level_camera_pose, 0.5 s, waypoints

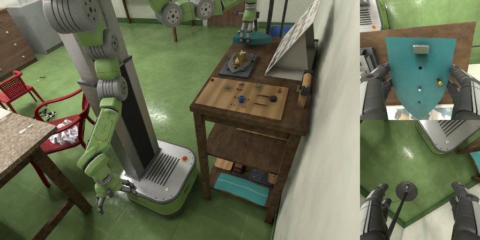R -359 792 432, 0 100 0, 90 0 44, 126, tips 18 -74 147, 18 74 147, -18 74 147, -18 -74 147. L 330 561 1281, 0 100 0, 54 0 84, 107, tips 19 62 148, 18 -61 148, -18 -60 148, -18 60 148. Base. Camera 1483, -9 67 73, 99 14 0
R410698358500600500590500544126t500500500i500500500m500500500r500500500 L582640570500600500554500584107t500500500i500500500m500500500r500500500 B500500500

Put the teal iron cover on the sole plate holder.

L582634570500600500554500584093t500463499i500555495m500555494r500446495
